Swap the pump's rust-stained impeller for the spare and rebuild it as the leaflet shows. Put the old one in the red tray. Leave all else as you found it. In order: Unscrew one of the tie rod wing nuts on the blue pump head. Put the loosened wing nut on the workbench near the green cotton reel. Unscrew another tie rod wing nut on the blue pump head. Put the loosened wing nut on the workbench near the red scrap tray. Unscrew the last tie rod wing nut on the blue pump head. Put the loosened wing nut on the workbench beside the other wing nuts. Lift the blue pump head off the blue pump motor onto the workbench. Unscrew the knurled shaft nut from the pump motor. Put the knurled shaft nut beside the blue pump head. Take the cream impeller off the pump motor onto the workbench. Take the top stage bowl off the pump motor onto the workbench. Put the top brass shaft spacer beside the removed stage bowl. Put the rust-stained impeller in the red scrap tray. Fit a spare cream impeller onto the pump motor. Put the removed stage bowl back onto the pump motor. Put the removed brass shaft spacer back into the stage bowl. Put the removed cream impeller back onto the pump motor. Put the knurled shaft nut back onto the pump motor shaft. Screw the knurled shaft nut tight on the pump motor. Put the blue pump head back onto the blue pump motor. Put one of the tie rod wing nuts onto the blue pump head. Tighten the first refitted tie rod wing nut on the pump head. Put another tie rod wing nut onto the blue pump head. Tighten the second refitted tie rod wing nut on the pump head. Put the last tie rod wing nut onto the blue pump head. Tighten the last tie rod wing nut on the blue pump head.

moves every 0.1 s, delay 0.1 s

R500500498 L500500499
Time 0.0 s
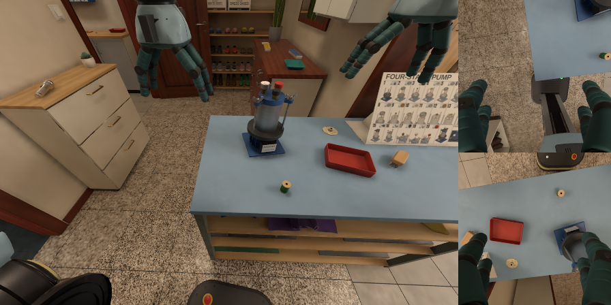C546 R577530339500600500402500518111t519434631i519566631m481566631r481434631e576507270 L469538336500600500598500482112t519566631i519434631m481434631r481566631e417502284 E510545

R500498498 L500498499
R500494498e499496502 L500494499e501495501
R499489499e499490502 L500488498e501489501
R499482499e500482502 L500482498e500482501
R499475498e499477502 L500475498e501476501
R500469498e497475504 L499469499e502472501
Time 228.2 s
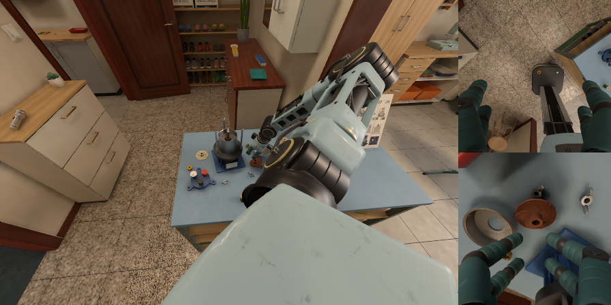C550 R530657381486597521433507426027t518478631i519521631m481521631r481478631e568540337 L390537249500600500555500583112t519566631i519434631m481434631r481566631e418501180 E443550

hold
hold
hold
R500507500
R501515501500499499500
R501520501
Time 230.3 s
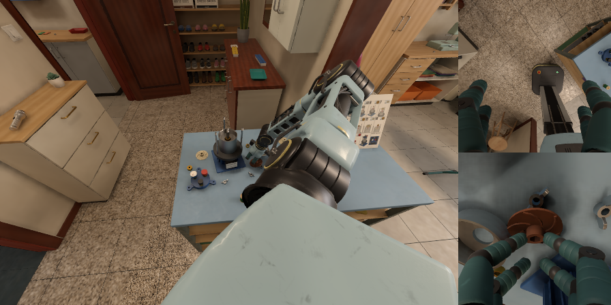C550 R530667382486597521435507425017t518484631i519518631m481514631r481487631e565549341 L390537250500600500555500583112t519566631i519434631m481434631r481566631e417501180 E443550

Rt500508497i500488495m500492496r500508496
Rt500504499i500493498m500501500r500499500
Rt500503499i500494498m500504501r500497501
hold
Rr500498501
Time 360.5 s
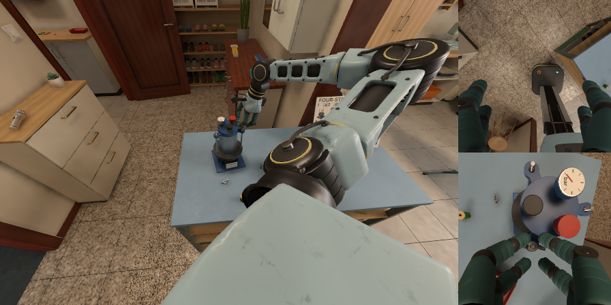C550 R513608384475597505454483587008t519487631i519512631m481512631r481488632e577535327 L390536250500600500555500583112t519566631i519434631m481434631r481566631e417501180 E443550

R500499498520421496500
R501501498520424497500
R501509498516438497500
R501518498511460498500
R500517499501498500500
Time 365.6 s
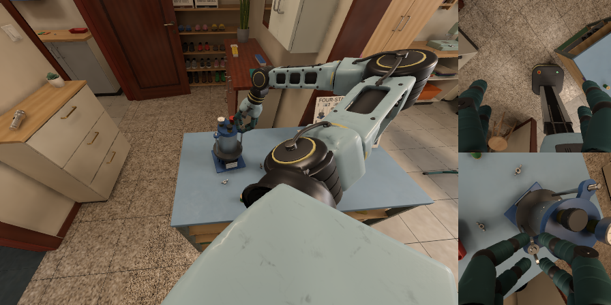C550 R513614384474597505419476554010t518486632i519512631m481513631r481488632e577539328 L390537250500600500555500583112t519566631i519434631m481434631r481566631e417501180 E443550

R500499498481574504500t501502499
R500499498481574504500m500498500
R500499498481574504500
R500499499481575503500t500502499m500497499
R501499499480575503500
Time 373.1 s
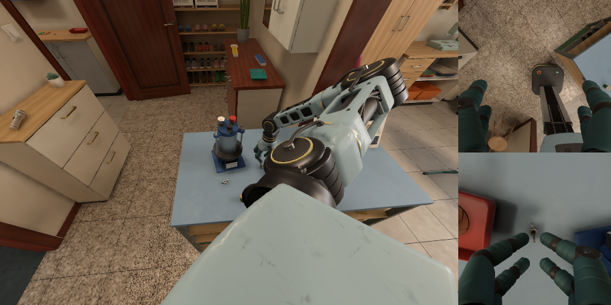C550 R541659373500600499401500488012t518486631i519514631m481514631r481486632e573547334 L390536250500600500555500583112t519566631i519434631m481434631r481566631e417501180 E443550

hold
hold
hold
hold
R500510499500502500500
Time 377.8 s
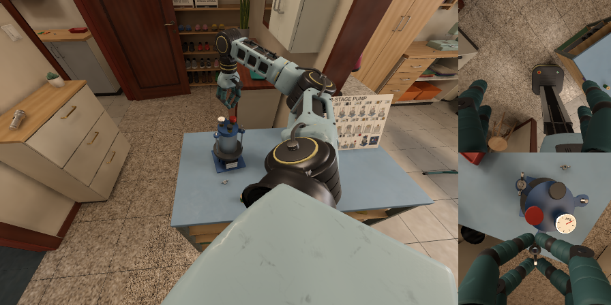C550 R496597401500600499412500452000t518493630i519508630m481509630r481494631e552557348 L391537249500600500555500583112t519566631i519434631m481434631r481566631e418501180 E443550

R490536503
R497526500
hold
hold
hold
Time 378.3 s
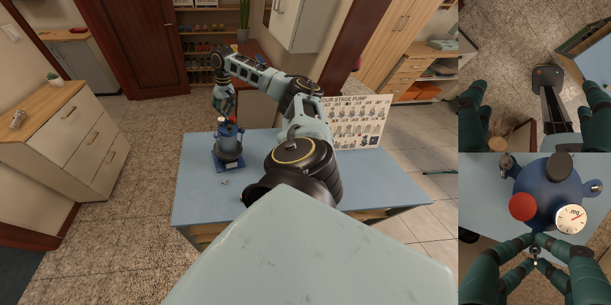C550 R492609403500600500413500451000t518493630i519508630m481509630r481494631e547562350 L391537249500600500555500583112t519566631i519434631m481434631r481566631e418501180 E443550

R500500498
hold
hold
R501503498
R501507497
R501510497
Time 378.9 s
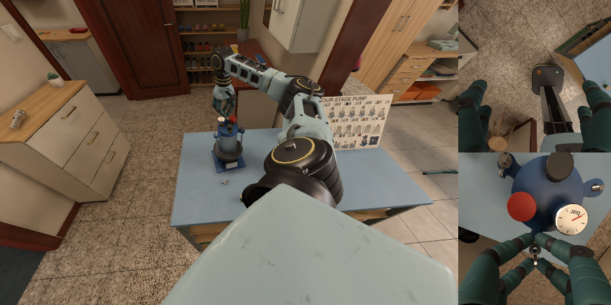C550 R492609403500600500413500451000t518493630i519508630m481509630r481494631e547561350 L391537249500600500555500583112t519566631i519434631m481434631r481566631e418501180 E443550

R501511498
hold
R501504498
R500501498
hold
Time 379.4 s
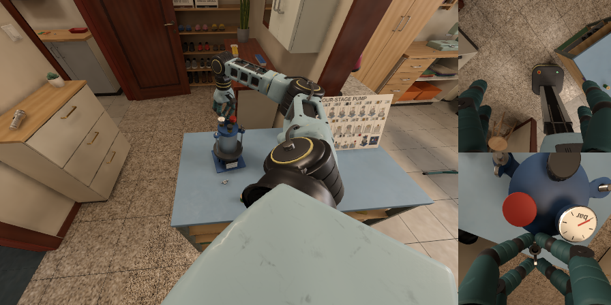C550 R492613403500600500413500451000t518493630i519508630m481509630r481494631e548562349 L391537249500600500555500583112t519566631i519434631m481434631r481566631e418501180 E443550

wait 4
Rt500507498i500488495m500489495r500511495
R501499498t500503499i500495498m500495498r500505498
Rt500499500i500501500m500501500r500499500
Rt500497500i500503500m500503500r500497500
Rm500503500
hold
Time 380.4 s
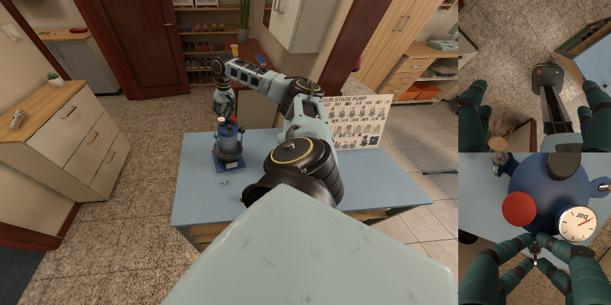C550 R492613403500600500413500451003t518490631i519510631m481511631r481491631e548562349 L391537249500600500555500583112t519566631i519434631m481434631r481566631e418501180 E443550

Ri500501500m500500499r500497500
R500499500494500498500t500499500i500501500m500499500
R500498501487500497500
R499498501481500495500i500501500
R498498501479501495500
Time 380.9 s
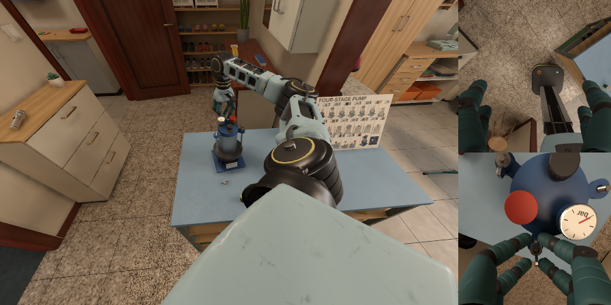C550 R492613404502599489413497451007t518489631i519512631m481512631r481488631e541564351 L391537249500600500555500583112t519566631i519434631m481434631r481566631e418501180 E443550

R498499499485518492500
R499499498493539489500
R500499497500557484500
R501498497503566482500e493499500
R501499497504570482500
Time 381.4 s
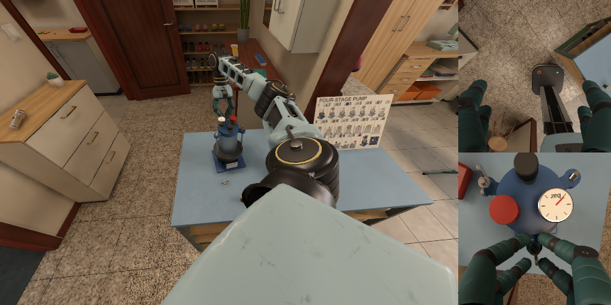C550 R492613403506597475400506499008t518488631i519512631m481513631r481488631e530566352 L391537249500600500555500583112t519566631i519434631m481434631r481566631e418501180 E443550

R501499498505571482500t500501499
R501499498505572482500
R500499498505572481500m500497499
R500499498505572481500
R500499498505572481500t500502500
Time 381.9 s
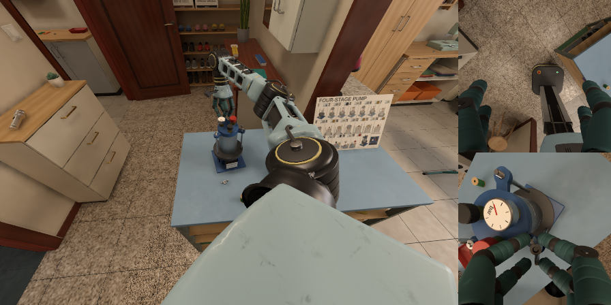C550 R492613403506597475438524575008t518488631i519512631m481513631r481488631e530566352 L391537249500600500555500583112t519566631i519434631m481434631r481566631e418501180 E443550

R501500498505572481500
R501499498506572481500m500496498e501499500
R501499498506572481500
R501499498506572481500
R501499498505572482500m500497499
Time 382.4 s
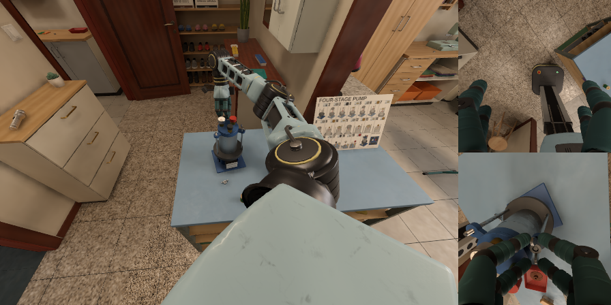C550 R492613403507597475533522592007t518488631i519512631m481511630r481488631e530566352 L391537249500600500555500583112t519566631i519434631m481434631r481566631e418501180 E443550

R500499498505572482500t500502499
R500499498505572481500
R500500498505572481500
R500500498505573481500
R501499499505571482500
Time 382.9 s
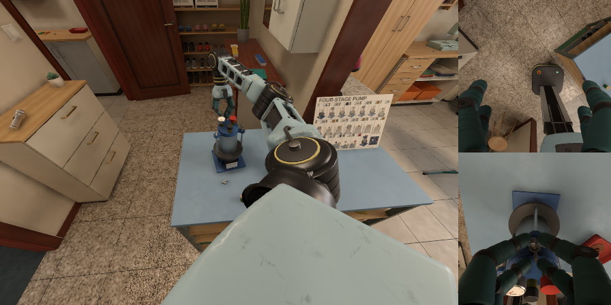C550 R492613403506597475599497514006t518489630i519512631m481510630r481488631e529568352 L391536249500600500555500583112t519566631i519434631m481434631r481566631e418501180 E443550

R501491499504550487500m500499500
R501482498502522494500
R501480498499486503500
R501485498497456511500m500501501e499490501
R501492497496436516500t501500500m500502501
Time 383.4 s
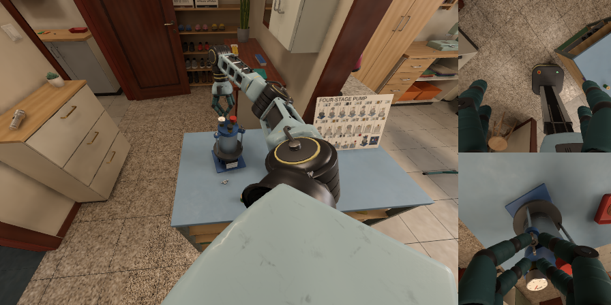C550 R492608403506597475599491490005t518490630i519512631m481510630r481488631e529566352 L391536249500600500555500583112t519566631i519434631m481434631r481566631e418501180 E443550

R500497498495426519500t500498501
R500499498495422520500i500501500m500502500
R500499499494421521500
R500499498494420521500m500501500
R501499498494420521500
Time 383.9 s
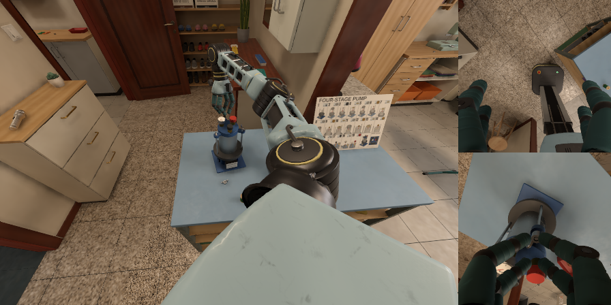C550 R492608403507597475558517579008t518488631i519512631m481512631r481488631e529565352 L391537249500600500555500583112t519566631i519434631m481434631r481566631e418501180 E443550

R501499498495420521500
R501499498495421521500
R500499498495421521500
R500499498494421520500
R500499498494420520500
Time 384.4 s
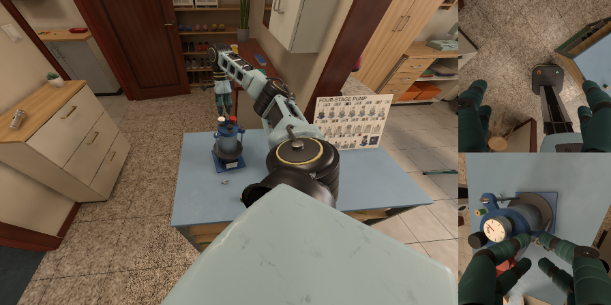C550 R492608403506597475453525585008t518488631i519513631m481512631r481488631e530565353 L391536249500600500555500583112t519566631i519434631m481434631r481566631e418501180 E443550

R500500498495421520500e499497501
R501507498496435517500
R501516498497455512500
R501517498499491502500
R501512498502527493500
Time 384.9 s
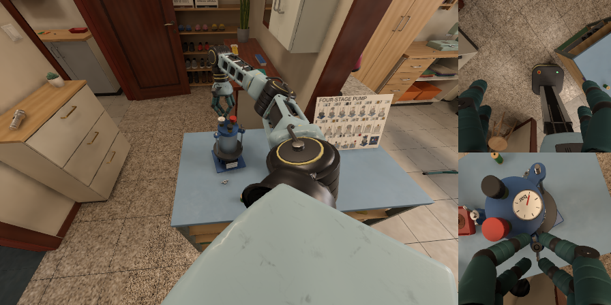C550 R492610403506597475404513526008t518488631i519513631m481512631r481488631e530564353 L391536249500600500555500583112t519566631i519434631m481434631r481566631e418501180 E443550

R501506498504553486500
R501502498505567483500m500499500
R501500498505572482500
R501500498505574481500m500498500e498500500
R500500498505574481500
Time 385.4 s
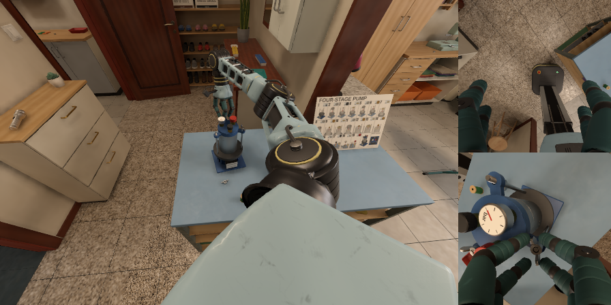C550 R492613403506597475458525587009t518487631i519513631m481514632r481488631e530566352 L391536249500600500555500583112t519566631i519434631m481434631r481566631e418501180 E443550

R500499498505574481500m500497499
R500499498506574481500
R501499498506574481500t501501499m500497499
R501499498506575480500m500497499
R500499498505575481500m500496499
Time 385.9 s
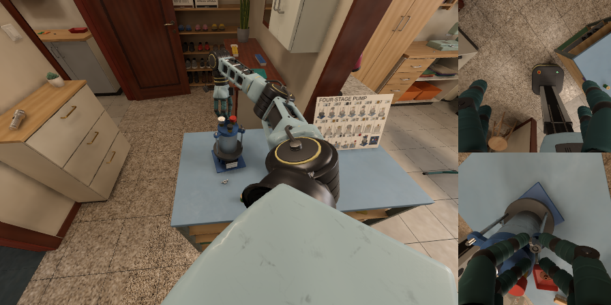C550 R492613403506597475556517581010t519487631i519513631m481513631r481488631e530567352 L391536249500600500555500583112t519566631i519434631m481434631r481566631e418501180 E443550

R500499498505575481500
R500500499505574481500e497499500
R501500499505574481500m500497499
R501499499505573481500t499502500
R501499498504556485500
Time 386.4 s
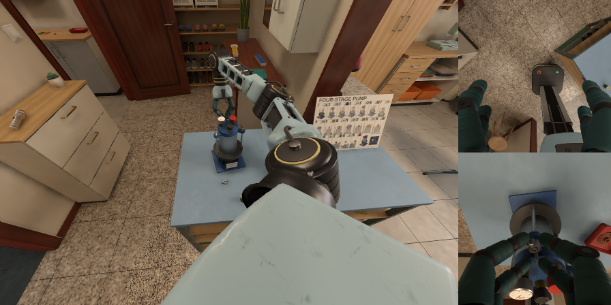C550 R492613403506597475600495506009t519487631i519513631m481512631r481488631e530567352 L391536249500600500555500583112t519566631i519434631m481434631r481566631e418501180 E443550

R500499498503535490500
Rm500498499
hold
hold
R501499498m500499499
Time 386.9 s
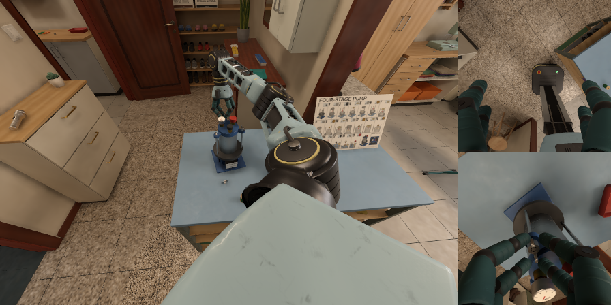C550 R492613403507597475593485466009t518487631i519513631m481512631r481488631e530567352 L391536249500600500555500583112t519566631i519434631m481434631r481566631e418501180 E443550

R501498498
R501491498500495502500
R501481498499489503500
R501480498498470508500
R501485498496450513500m500501501
R500493498495434517500t500499500
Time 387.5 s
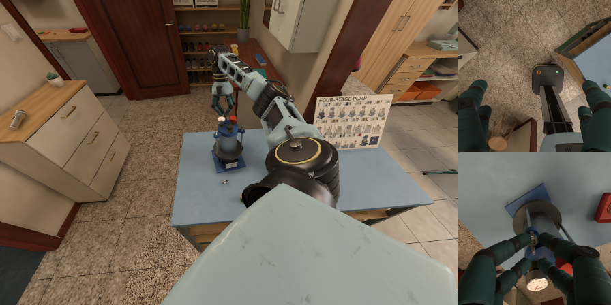C550 R492608403506597475599491490008t518488631i519513631m481511630r481488631e530566352 L391536249500600500555500583112t519566631i519434631m481434631r481566631e418501180 E443550

R500497498495426519500
R500499498495422520500
R501499498495421521500
R501499498494420521500
R501499498494420521500
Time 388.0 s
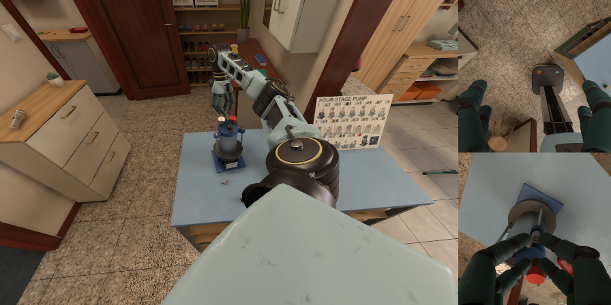C550 R492608403506597475558517580009t518487631i519513631m481512631r481488631e530565352 L391536249500600500555500583112t519566631i519434631m481434631r481566631e418501180 E443550

R500498498494421521500e499495500
R500499498495421521500
R500499498495421521500
R501499498495420521500
R501499498495420520500
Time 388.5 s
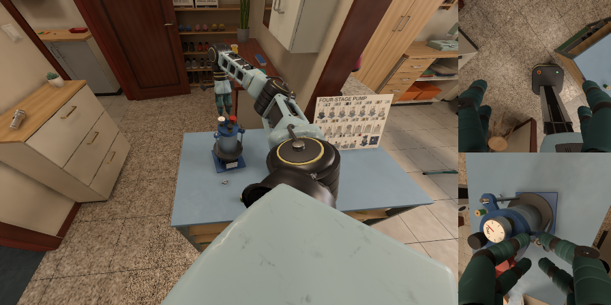C550 R492608403506597475463525590009t518487631i519513631m481512631r481488631e530564353 L391536249500600500555500583112t519566631i519434631m481434631r481566631e418501180 E443550

R501500498495422520500
R500507498495435516500
R501516498497455511500
R500518498499491502500
R500512498502526493500
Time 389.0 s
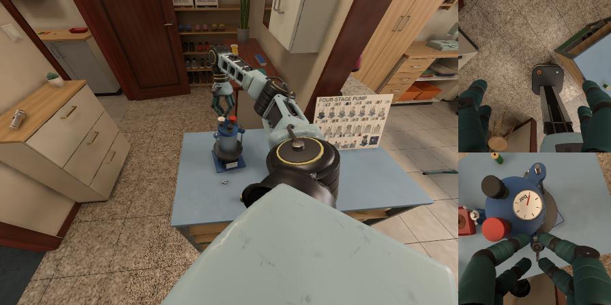C550 R492611403507597475404513526009t518487631i519513631m481512631r481488631e530565352 L391536249500600500555500583112t519566631i519434631m481434631r481566631e418501180 E443550

R500505498504553487500
R501501498505567483500e500499500
R501500498505572482500
R501500498505574481500
R501499498505574481500m500498499
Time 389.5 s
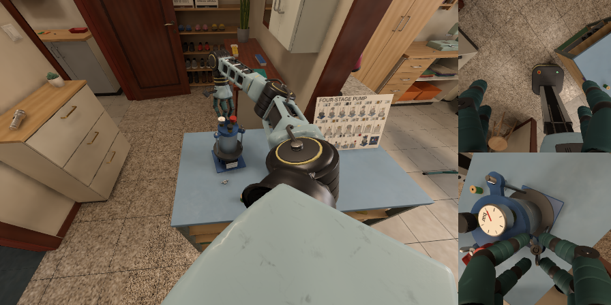C550 R492613403506597475449525582009t518487631i519513631m481514632r481488631e530565352 L391536249500600500555500583112t519566631i519434631m481434631r481566631e418501180 E443550

R501499498505574481500m500497499
R501499498506574481500t501501500
R501499498506574480500t501502500m500496498
R500499498505575480500
R500499498505575481500
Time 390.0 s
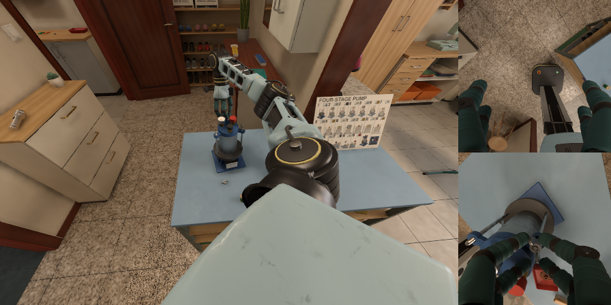C550 R492613403506597475547519586010t519486632i519513631m481513631r481488631e530566352 L391536249500600500555500583112t519566631i519434631m481434631r481566631e418501180 E443550

R500500498505575481500m500497499
R501500499506574480500t500502499e499499500
R501500499505574480500
R501498499505572481500t499502499m500498500
R501491498504552487500
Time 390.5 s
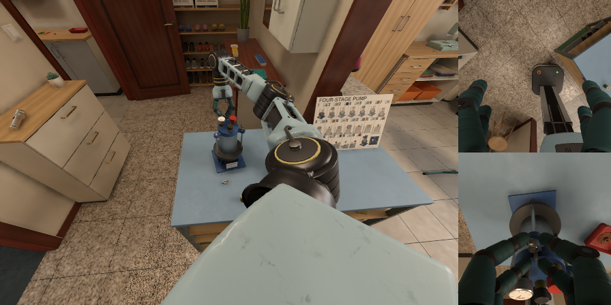C550 R492613403506597475600492496009t519487631i519513631m481511630r481488631e530567352 L391536249500600500555500583112t519566631i519434631m481434631r481566631e418501180 E443550

R501482498502524494500m500499500
R501480498500487503500
R501485498497456511500m500501500
R500492497496435517500m500502500
R500497498495425519500t500499500
